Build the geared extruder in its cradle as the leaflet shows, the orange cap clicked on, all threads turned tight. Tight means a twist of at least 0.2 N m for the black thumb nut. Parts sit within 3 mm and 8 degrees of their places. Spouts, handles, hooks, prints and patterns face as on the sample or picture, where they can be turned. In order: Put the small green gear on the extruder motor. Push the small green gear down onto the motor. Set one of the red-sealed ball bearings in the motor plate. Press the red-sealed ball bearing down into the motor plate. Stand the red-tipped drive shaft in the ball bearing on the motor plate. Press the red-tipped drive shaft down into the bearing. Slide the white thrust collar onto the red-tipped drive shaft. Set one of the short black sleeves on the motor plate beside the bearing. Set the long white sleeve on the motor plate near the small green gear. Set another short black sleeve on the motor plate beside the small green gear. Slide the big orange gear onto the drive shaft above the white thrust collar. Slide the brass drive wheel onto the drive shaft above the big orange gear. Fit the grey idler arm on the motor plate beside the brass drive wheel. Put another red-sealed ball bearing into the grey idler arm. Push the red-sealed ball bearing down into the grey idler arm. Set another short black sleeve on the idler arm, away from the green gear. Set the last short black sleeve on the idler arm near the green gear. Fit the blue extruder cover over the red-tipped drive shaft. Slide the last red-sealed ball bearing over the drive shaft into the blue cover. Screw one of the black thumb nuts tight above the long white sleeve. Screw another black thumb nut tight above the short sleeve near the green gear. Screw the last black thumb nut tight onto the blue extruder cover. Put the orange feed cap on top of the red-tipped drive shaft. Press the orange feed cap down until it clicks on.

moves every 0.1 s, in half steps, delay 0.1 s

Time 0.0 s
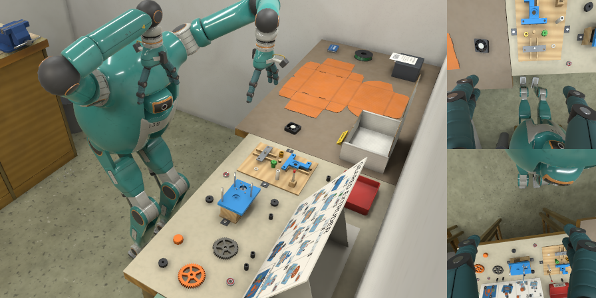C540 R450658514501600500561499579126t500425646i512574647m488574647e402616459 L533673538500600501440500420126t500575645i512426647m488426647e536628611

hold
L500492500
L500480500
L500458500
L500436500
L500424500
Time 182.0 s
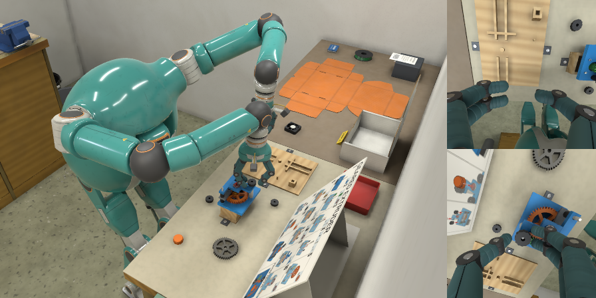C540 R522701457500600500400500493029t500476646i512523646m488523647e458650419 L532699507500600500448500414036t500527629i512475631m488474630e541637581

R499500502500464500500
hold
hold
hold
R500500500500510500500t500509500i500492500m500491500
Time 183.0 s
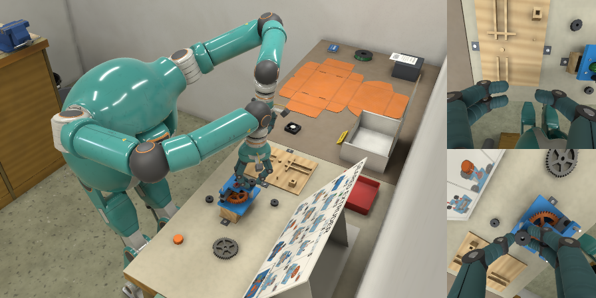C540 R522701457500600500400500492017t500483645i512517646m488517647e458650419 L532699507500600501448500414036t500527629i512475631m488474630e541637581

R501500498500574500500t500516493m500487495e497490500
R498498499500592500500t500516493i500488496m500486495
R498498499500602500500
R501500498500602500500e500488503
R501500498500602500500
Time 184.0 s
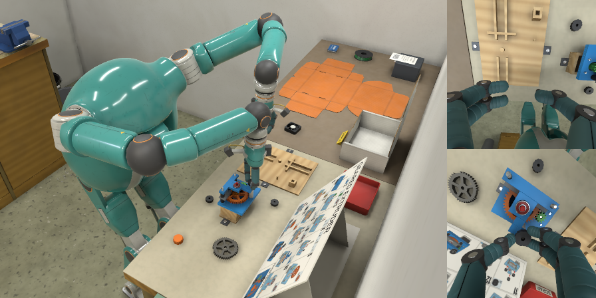C540 R522701456501600500514500599016t500483645i512516646m488516646e456645419 L532699507500600500448500414036t500527629i512475631m488474630e541637581

R500498500502602501500e496486502
R500500500499604502500
R499500502499604502500e498482506
R499498502500604500500
R500500500500602500500
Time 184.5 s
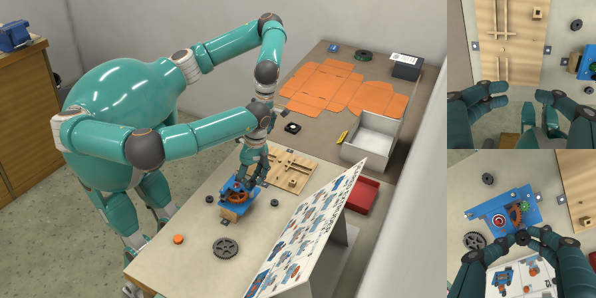C540 R521701457500600500589500546016t500483645i512516646m488516646e456641420 L532700507500600501448500414036t500527629i512475631m488474630e541637581

R500500500500604500500e498482506
R500500500500604500500
R500500503499604502500
R502500501499602502500e500482510 Le500502500
R502500501500602500500
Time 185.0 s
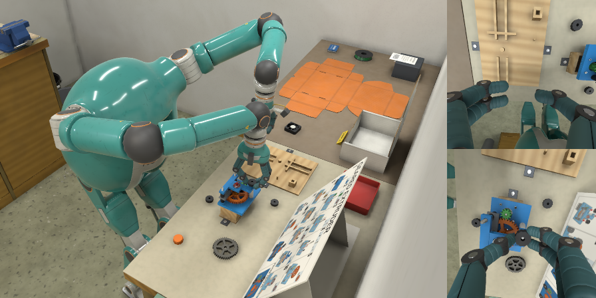C540 R522702457500600500589500454016t500483645i512516646m488516646e456636422 L532700507500600501448500414036t500527629i512475631m488474630e541637581

R500500500500604500500
R500500500500602500500e500478513
R502500501500604500500
R502500501500604500500
R501500498500602500500e500482513
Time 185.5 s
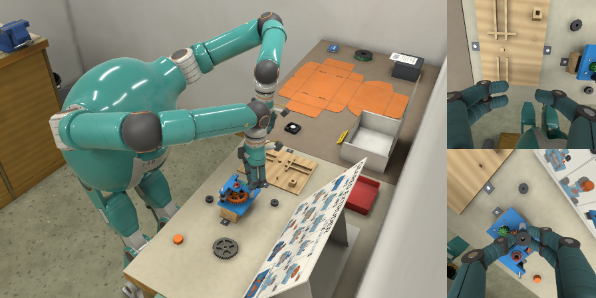C540 R522702457501600500513500401016t500483645i512516646m488516646e455632425 L532699507500600500448500414036t500527629i512475631m488474630e541636581

R501500498499600502500
R501500498499584502500
R501500498500564500500
R501500498500536500500
hold
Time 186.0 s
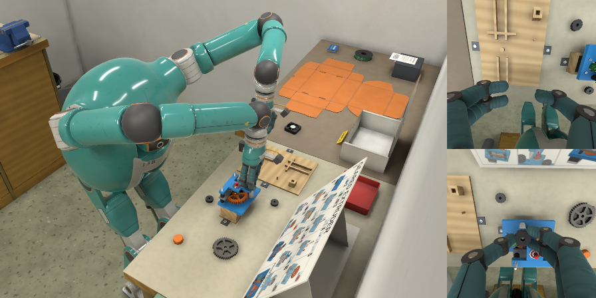C540 R522701457500600500449500414016t500483645i512516646m488516646e455628427 L532699507500600500448500414036t500527629i512475631m488474630e541636581

hold
Rt500512495i500491497m500490497
Rt500504499i500497499m500497499
Rt500499500i500501500m500501500
R500500500t500498500i500502500m500502500
Rt500497500i500503500m500503500
Rt500496500i500504500m500504500
Ri500504500m500504500
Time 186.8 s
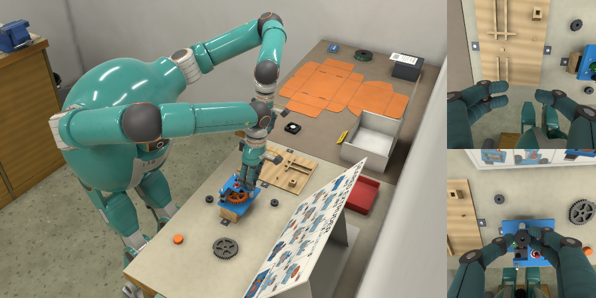C540 R522701457500600500448500414023t500479645i512519646m488520647e455628427 L532699507500600500448500414036t500527629i512475631m488474630e541636581

hold
Rt500499500m500502500
Rt500499500i500501500
R500500500500496500500t500499500
R500500500500476500500e498500499
R500500500501450498500
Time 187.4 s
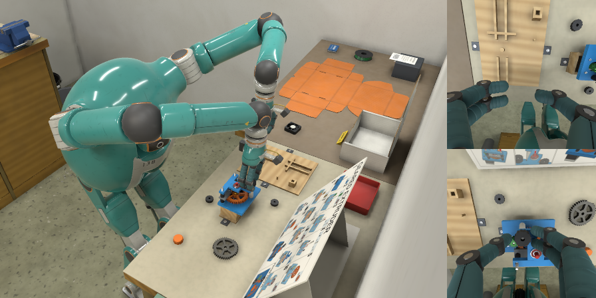C540 R522701457500600500455500411029t500476645i512522646m488523647e455628427 L532699507500600500448500414036t500527629i512475631m488474630e541636581

R499500502501422498500
R497500500500400500500e503520487
R498500499500390500500
R498500499500390500500e501518488
R498500499500390500500
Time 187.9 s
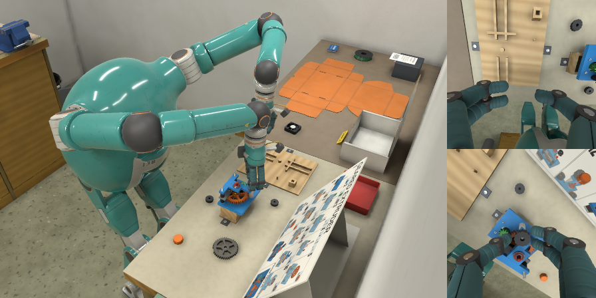C540 R522701457501600500541500409029t500476645i512522646m488523647e455633424 L532699507500600500448500414036t500527629i512475631m488474630e541636581

R498500499500392500500e503516492
R498502499500390500500
R500500500500390500500
R501500498500392500500e502516491
R501500498500392500500
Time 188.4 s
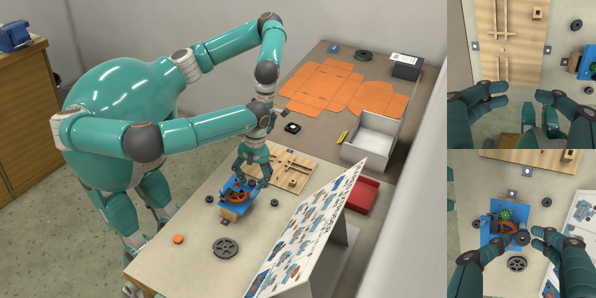C540 R522702457501600500599499487029t500476645i512522646m488523647e456638421 L532700507500600501448500414036t500527629i512475631m488474630e541636581

R498498499500390500500e500514493
R500500497500390500500
R501500498500390500500e502512497
R503498500500390500500
R503500500500390500500
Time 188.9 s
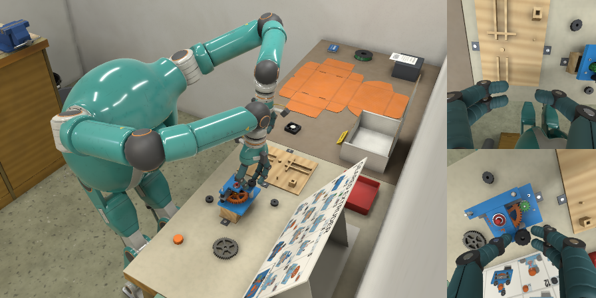C540 R522701456501600500563500577029t500476645i512522646m488523647e456642420 L532699507500600500448500414036t500527629i512475631m488474630e541637581

R500502500502390501500e504514498
R501500498500390500500
R502500501501390498500
R502502501500392500500e506516499
R502500501500390500500
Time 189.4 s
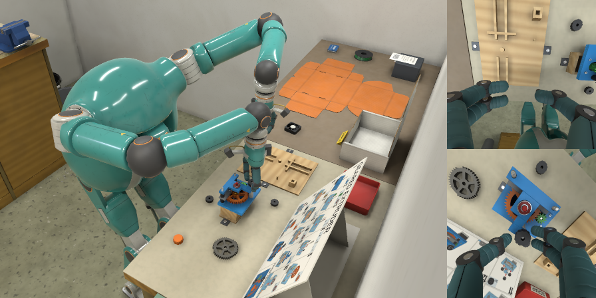C540 R522701456500600500467500594029t500476645i512522646m488523647e457647419 L532700507500600501448500414036t500527629i512475631m488474630e541637581

R502500501500390500500e504510501
R502498501501390498500
R500498503501390498500e500504500
R499500502500394500500
R500500500498410499500
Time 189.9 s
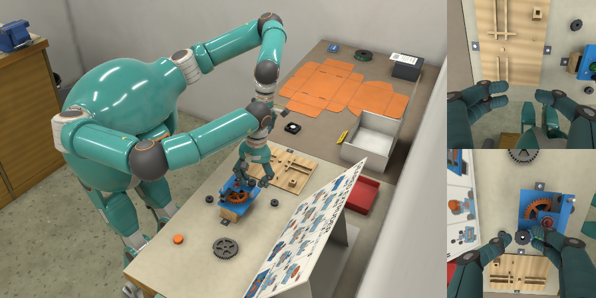C540 R522701457500600500402500522029t500476645i512522646m488523647e458649419 L532699507500600500448500414036t500527629i512475631m488474630e541636581

R500504500500434500500
R500498500500464500500
R500500500500488500500
hold
hold
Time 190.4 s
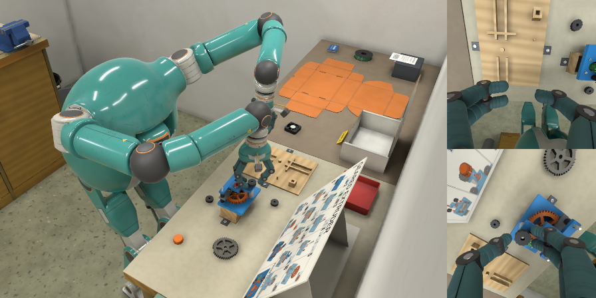C540 R522701457500600500400500490029t500476645i512522646m488523647e458650419 L532699507500600500448500414036t500527629i512475631m488474630e541636581

R500500500500510500500t500508500i500493501m500491500
R500500500498518499500t500512500i500489500m500488500
Rt500504500i500498500m500498500
R500500500500508500500t500505498i500496498m500496498
R500502500500526500500t500511494i500492496m500491495e497490500
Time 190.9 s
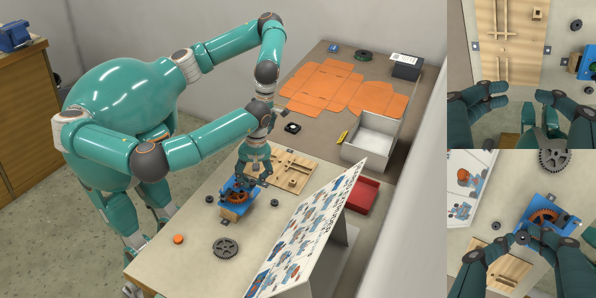C540 R522701457501600500400501500019t500482646i512518647m488518647e458650419 L532699507500600500448500414036t500527629i512475631m488474630e541636581

R500500500500552500500t500517492i500487495m500486494
R498498499500578500500m500488495
R500498497500598500500m500487496
R500498497500608500500e497488500
R500500500500610500500
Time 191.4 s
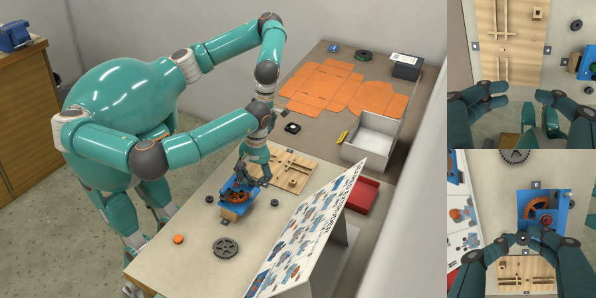C540 R522702457501600499426501567016t500483645i512517646m488516646e457648419 L532700507500600501448500414036t500527629i512475631m488474630e541637581

R500498500500610500500
R498498499500610500500e494484501
R498500499500610500500
R499500502500610500500
R499500502500610500500e494486501
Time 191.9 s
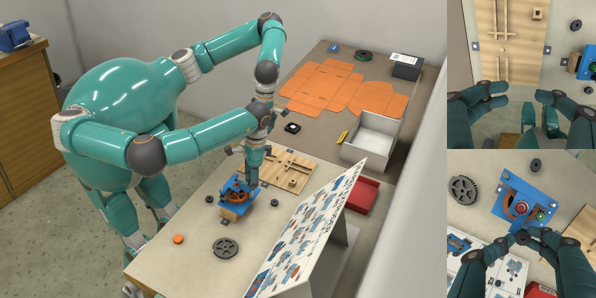C540 R522702456501600500519500598016t500483645i512516646m488516646e457645419 L532699507500600500448500414036t500527629i512475631m488474630e541636581

R499498502500610500500
R499498502500610500500e496480505
R499500502500610500500
R499500502500610500500
R499500502500610500500e495482504
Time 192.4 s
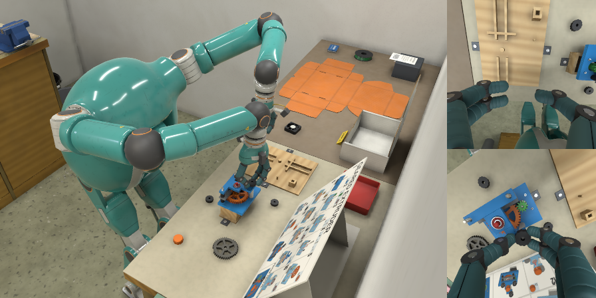C540 R521702457501600500594499535016t500483645i512516646m488516646e456641420 L532699507500600500448500414036t500527629i512475631m488474630e541636581

R500500500500608500500
R502500501500610500500
R502500501500612500500e498482509 Le500500500
R502500501500610500500
R502500501500612500500e496480509
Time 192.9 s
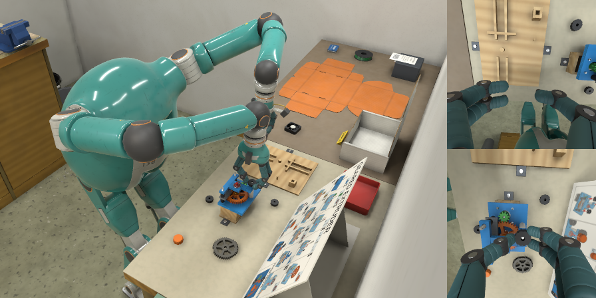C540 R521702457501600499579499438016t500483645i512516646m488516646e455636422 L532699507500600500448500414036t500527629i512475631m488474630e541636581

R502500501500610500500
R500500500500610500500e499480512
R503500500500610500500
R503500500500612500500e499478514
R501500498500608500500
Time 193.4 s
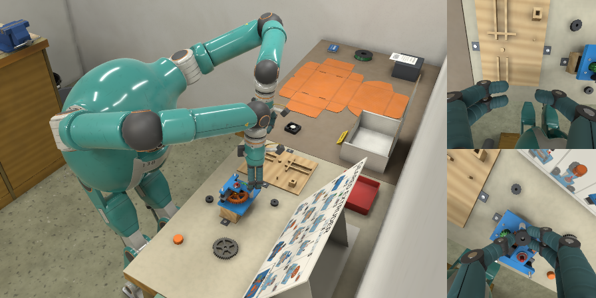C540 R522702458501600500488500401016t500483645i512516646m488516646e455631426 L532699507500600501448500414036t500527629i512475631m488474630e541637581

R501500498500590500500
R501500498500568500500e500488510
R501500498500536500500
R500500500500512500500
hold
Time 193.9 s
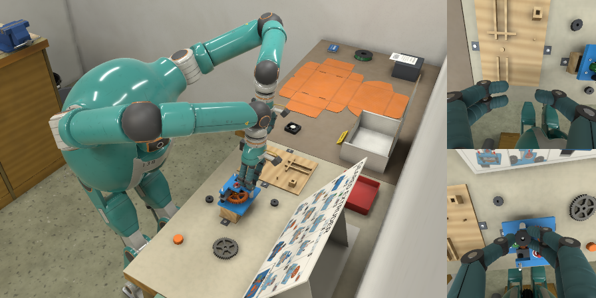C540 R522702457501600500441500419016t500483645i512516646m488516646e455628428 L532699507500600500448500414036t500527629i512475631m488474630e541637581

hold
Rt500512495i500492497m500490496
Rt500504499i500497499m500497499
Rt500499500i500501500m500501500
Rt500498500i500502500m500502500
Rt500497500i500503500m500503500
Rt500496500i500504500m500504500
hold
Rm500503500
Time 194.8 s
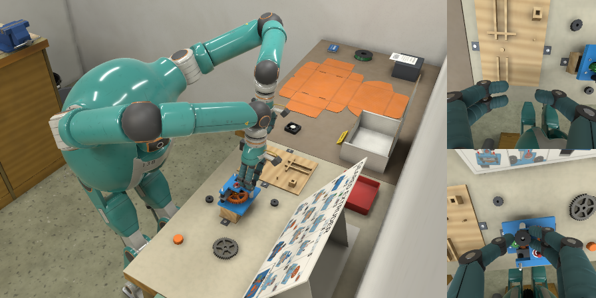C540 R522702457501600500441500419025t500479645i512520646m488520647e455628428 L532699507500600500448500414036t500527629i512475631m488474630e541637581

R500500500500496500500
R500500500500476500500t500499500i500501500
R500500500500450500500m500501500
R498500499500422500500t500499500e500512490
R497500500500400500500
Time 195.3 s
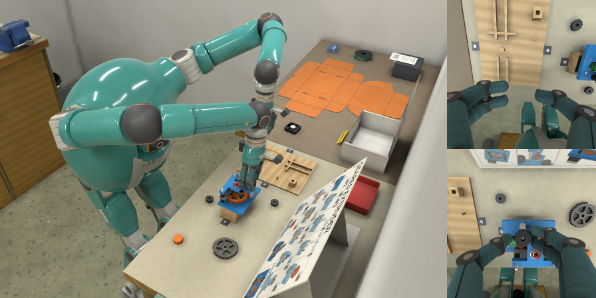C540 R522702457501600500464500407029t500477645i512522646m488523647e455630426 L532699507500600500448500414036t500527629i512475631m488474630e541637581

R497500500500392500500
R498500499500390500500e501518488
R498500499500390500500
R499500502500390500500
R498500499500390500500e502516491
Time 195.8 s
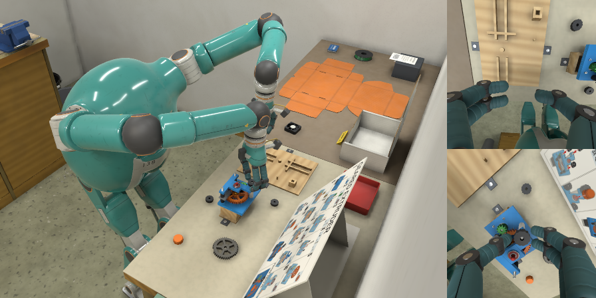C540 R521702457501600499559499419029t500476645i512522646m488523647e455636423 L532700507500600501448500414036t500527629i512475631m488474630e541637581

R500500497500390500500
R501498498500390500500
R501500498500390500500e503516492
R501500498500390500500
R500500497500392500500
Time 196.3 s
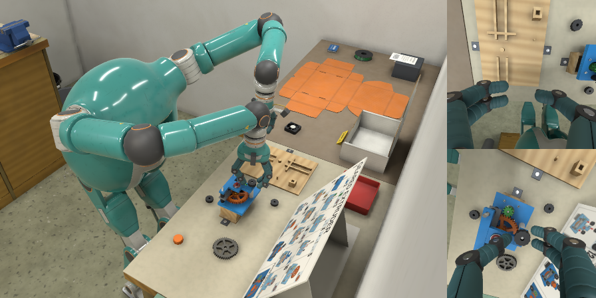C540 R522702457501600500600499509029t500476645i512522646m488523647e456640420 L532700507500600501448500414036t500527629i512475631m488474630e541637581

R501500498500390500500e501512496
R501500498500390500500
R500500500500390500500
R500502500500390500500
R503500500500390500500e503510500
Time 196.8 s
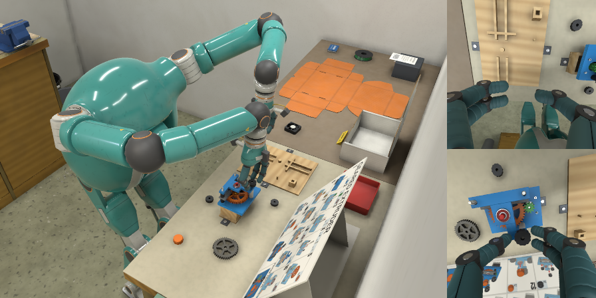C540 R522701456501600500545500589029t500476645i512522646m488523647e456645419 L532700507500600500448500414036t500527629i512475631m488474630e541637581

R503500500500390500500
R502498501498390499500
R502500501500390500500e503510500
R502500501500390500500
R502500501498390499500
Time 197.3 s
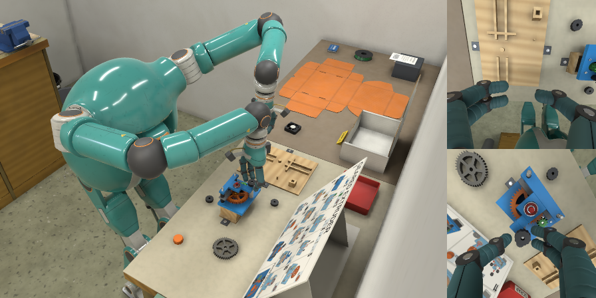C540 R522701456500600500447500585029t500476645i512522646m488523647e457647419 L532700507500600501448500414036t500527629i512475631m488474630e541637581

R500500503498392499500e504510501
R500500503500392500500
R500500500500410500500
R500500500500434500500e500502500
R500500500500462500500
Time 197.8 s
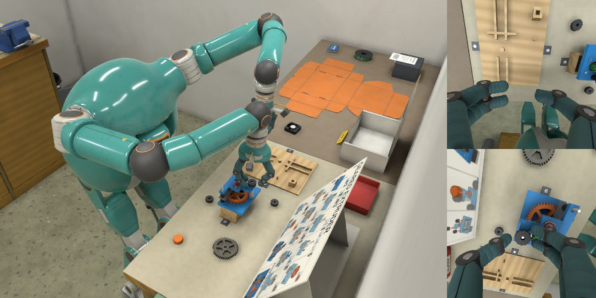C540 R522701457501600500400501510029t500476645i512522646m488523647e458650419 L532699507500600500448500414036t500527629i512475631m488474630e541637581

hold
hold
hold
R499498502500510500500t500504500i500497500m500496500
R499498502500518500500t500511500i500489500m500488500
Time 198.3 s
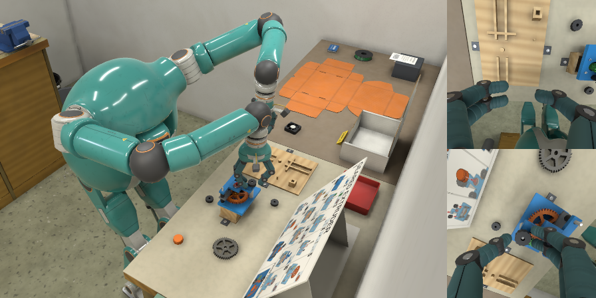C540 R522702457501600500400501500029t500476645i512522646m488523647e458650419 L532700507500600501448500414036t500527629i512475631m488474630e541637581

R500498500500514500500t500511500
R500500500500508500500t500504499i500497500m500496499
R500500500500526500500t500509496i500494497m500495497
R501502498500550500500t500515492i500489494m500490494
R500500497502578501500i500489495e496488499
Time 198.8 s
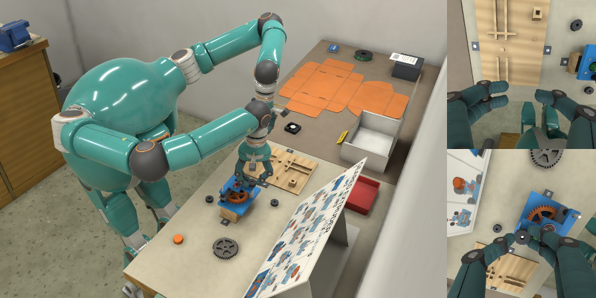C540 R522701457501600500402501520017t500482645i512517646m488516646e458650419 L532700507500600500448500414036t500527629i512475631m488474630e541637581

R498500499502598501500t500517493i500487496m500488496
R498498499500606500500i500487496
R498498499500608500500
R498500499499608502500i500486495e499484504
R500500500499608502500
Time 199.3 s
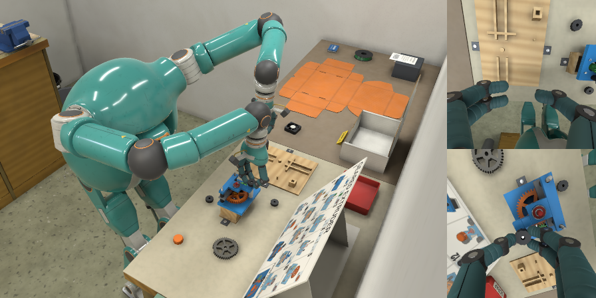C540 R522701457501600500457500590016t500484645i512517646m488516646e457646419 L532699507500600501448500414036t500527629i512475631m488474630e541637581

R499500502500608500500
R497500500500608500500e497490500
R497500500500608500500
R499500502500610500500e499484504
R499500502500608500500
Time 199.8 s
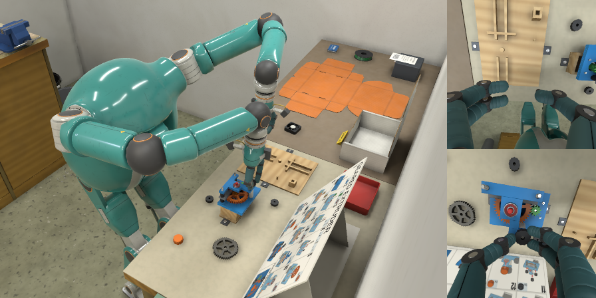C540 R522701456501600500553500585016t500483645i512517646m488515646e456643419 L532699507500600501448500414036t500527629i512475631m488474630e541637581

R499500502500608500500e500480507
R499500502500608500500
R499500502500610500500
R500500503502608501500e501486506
R500500503502608501500
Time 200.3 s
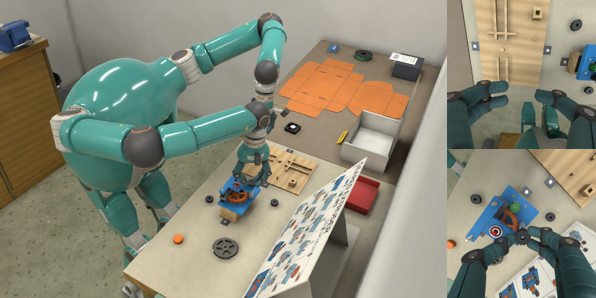C540 R521701457501600500600499500016t500483645i512517646m488515646e456639421 L532699507500600501448500414036t500527629i512475631m488474630e541637581

R502500501499608502500e500480513
R502500501499610502500
R502500501500608500500
R502500501500610500500e497480510
R502500501500610500500
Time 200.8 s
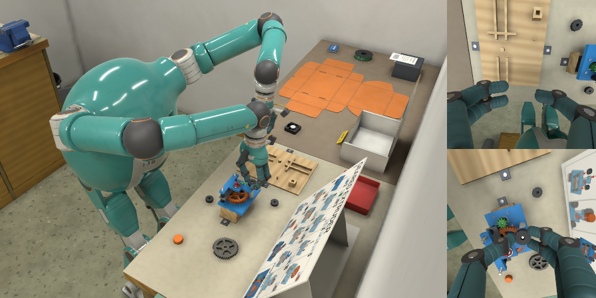C540 R522701457501600500554500416016t500483645i512517646m488515646e455634423 L532700507500600501448500414036t500527629i512475631m488474630e541637581

R502500501499608502500
R502500501499608502500e501478516
R503502500500606500500
R503502500500590500500
R501502498500566500500
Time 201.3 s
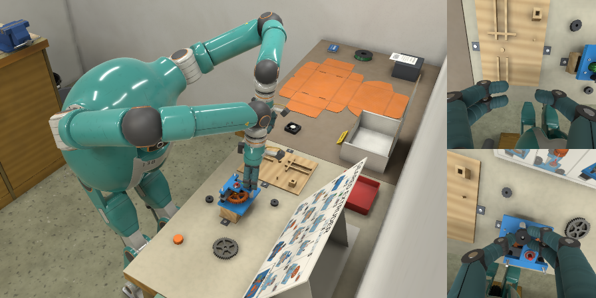C540 R522701458501600500459501409016t500483645i512517646m488516646e455629427 L532699507500600500448500414036t500527629i512475631m488474630e541636581

R501500498500536500500
hold
hold
Rt500512495i500489496m500491497 L500500500
Rt500504499i500496499m500497499
Rt500499500i500501500m500501500
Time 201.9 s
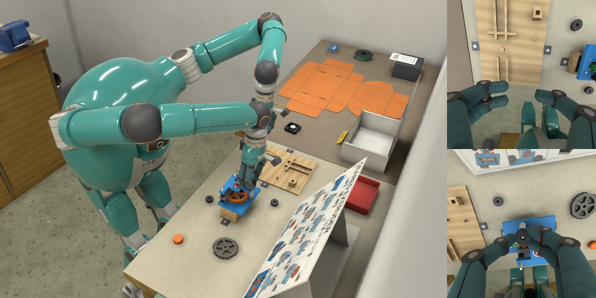C540 R522701457501600500440501420019t500482645i512518646m488517647e455629427 L532699507500600500448500414036t500527629i512475631m488474630e541636581

Rt500498500i500502500m500502500
Rt500497500i500503500m500503500
Rt500496500i500504500m500504500
Rt500496500i500505500m500506500
Ri500503500
Rt500498500m500503500
Rm500501500
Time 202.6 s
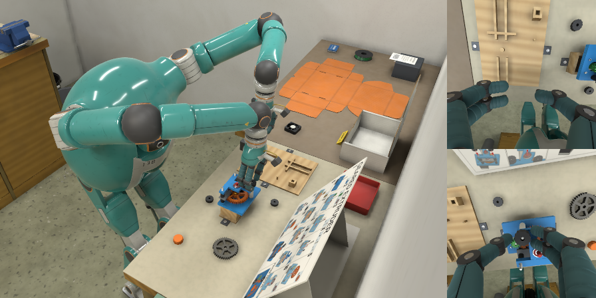C540 R522701457501600500440501420029t500477645i512523646m488523647e455629427 L532700507500600500448500414036t500527629i512475631m488474630e541636581

R500500500500496500500
R500500500500476500500e500498503
R499500502500450500500
R499500502500422500500
R500498500500402500500
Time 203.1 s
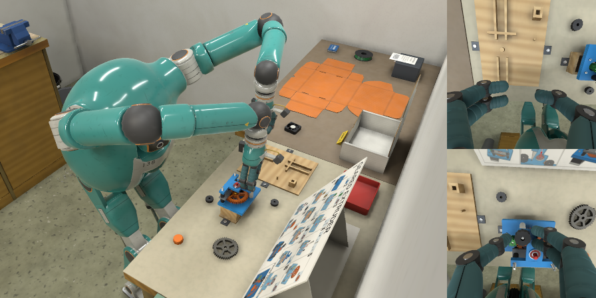C540 R522701458500600500471500404030t500476646i512523646m488523647e455630426 L532699507500600500448500414036t500527629i512475631m488474630e541637581

R498500499500392500500e501518488
R498500499501390498500
R497500500501390498500
R498500499500390500500e500516490
R498500499500390500500
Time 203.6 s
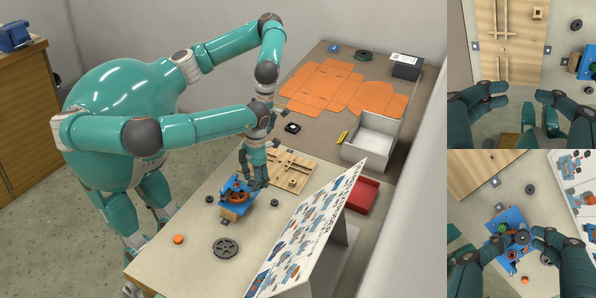C540 R521701457500600500566500425030t500476646i512523646m488523647e455635423 L532699507500600500448500414036t500527629i512475631m488474630e541637581

R500500500500390500500
R500502497500390500500e502518491
R501500498501390498500
R500500500501392498500
R500500497500392500500e502516494
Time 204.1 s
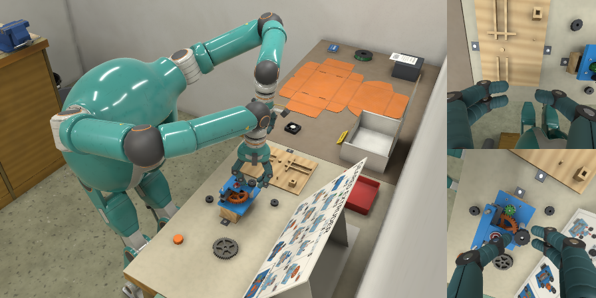C540 R521702457501600500599499517030t500476646i512523646m488523647e456641420 L532700507500600500448500414036t500527629i512475631m488474630e541637581

R501500498500392500500
R501500498500390500500e502514497
R501500498500390500500
R502498501500388500500e503510500
R502502501500390500500
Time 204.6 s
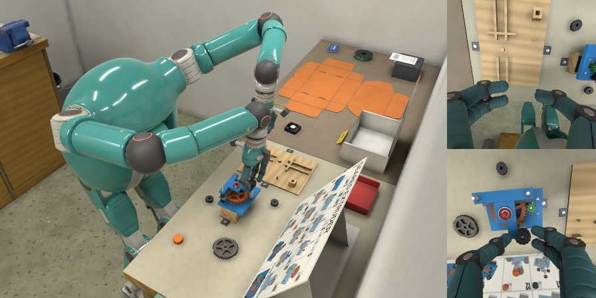C540 R522702457500600500537500593030t500476646i512523646m488523647e457644419 L532700507500600501448500414036t500527629i512475631m488474630e541637581

R502500501501390498500
R502500501501390498500e501508498
R502500501500390500500
R502498501498390499500
R500502500500390500500e501510498
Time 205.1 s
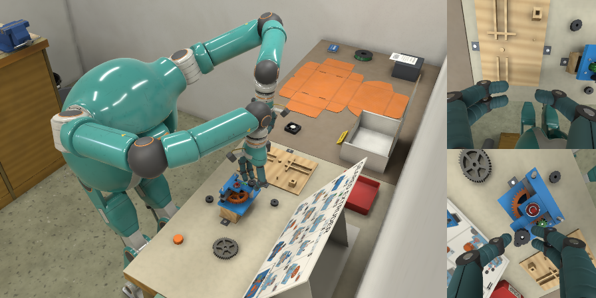C540 R522701457500600500440500580030t500476646i512523646m488523647e457648419 L532700507500600500448500414036t500527629i512475631m488474630e541637581

R500500500500392500500
R502500501501394498500
R502500501501410498500
R500500500500434500500
R499500502500464500500e500498500
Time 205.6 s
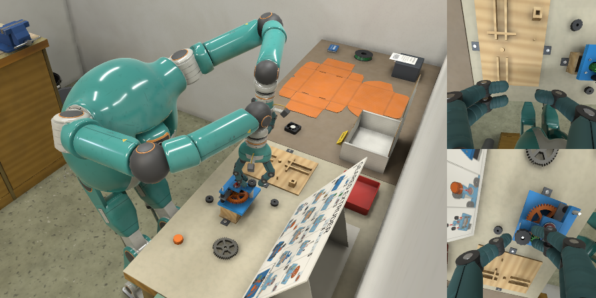C540 R522701457500600500400500507030t500476646i512523646m488523647e458651419 L532700507500600501448500414036t500527629i512475631m488474630e541637581

R500500500500486500500
hold
hold
R500500500498510499500t500504500i500496500m500496500
R500500500498518499500t500512500i500488500m500488500
